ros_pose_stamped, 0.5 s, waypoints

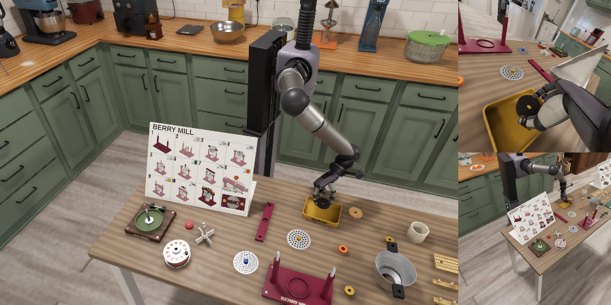R 347 -454 61, 24 -34 -91, -82 -58 0, 26, tips 12 13 104, 12 67 105, 5 37 53, -8 37 47. Base. Camera 431 -1264 921, -39 66 -64, 86 50 -1
pose: {position: {x: 0.3469, y: -0.4538, z: 0.0611}, orientation: {x: 0.867, y: -0.450, z: 0.191, w: 0.100}}
gripper: {position: 0.0262}
thumb: {thumb_x: 0.0119, thumb_y: 0.0133, thumb_z: 0.1044}
index: {index_x: 0.0119, index_y: 0.0667, index_z: 0.1054}
middle: {middle_x: 0.0053, middle_y: 0.0375, middle_z: 0.0530}
ring: {ring_x: -0.0083, ring_y: 0.0366, ring_z: 0.0467}
base: {forward: 0.0000, left: 0.0000, turn_left: 0.000}

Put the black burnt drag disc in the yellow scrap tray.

pose: {position: {x: 0.3463, y: -0.4534, z: 0.0171}, orientation: {x: 0.867, y: -0.450, z: 0.191, w: 0.098}}
gripper: {position: 0.0111}
thumb: {thumb_x: 0.0135, thumb_y: 0.0285, thumb_z: 0.1024}
index: {index_x: 0.0135, index_y: 0.0516, index_z: 0.1033}
ring: {ring_x: -0.0083, ring_y: 0.0366, ring_z: 0.0466}
